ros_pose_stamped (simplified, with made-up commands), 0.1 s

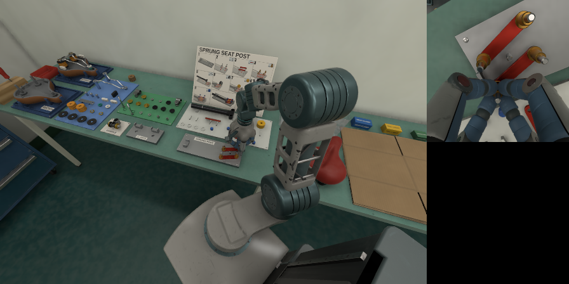R 282 -281 828, 0 0 -100, 79 -61 0, 8, tips 0 -14 156, 13 0 157, 0 13 156, -13 0 157. Camera -3 115 1466, 47 -39 -79, -64 -77 0
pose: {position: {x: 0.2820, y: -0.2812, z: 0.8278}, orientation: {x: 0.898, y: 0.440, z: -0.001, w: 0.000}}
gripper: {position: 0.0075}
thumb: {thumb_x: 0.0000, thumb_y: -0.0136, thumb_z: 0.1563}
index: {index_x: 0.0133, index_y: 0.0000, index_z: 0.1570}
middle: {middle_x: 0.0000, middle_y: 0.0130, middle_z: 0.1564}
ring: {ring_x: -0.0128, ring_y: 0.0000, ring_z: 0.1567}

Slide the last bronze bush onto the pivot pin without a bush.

pose: {position: {x: 0.2813, y: -0.2821, z: 0.8357}, orientation: {x: 0.899, y: 0.439, z: -0.002, w: 0.000}}
gripper: {position: 0.0000}
thumb: {thumb_x: 0.0000, thumb_y: -0.0035, thumb_z: 0.1507}
index: {index_x: -0.0047, index_y: 0.0000, index_z: 0.1463}
middle: {middle_x: 0.0000, middle_y: -0.0037, middle_z: 0.1465}
ring: {ring_x: 0.0039, ring_y: 0.0000, ring_z: 0.1468}
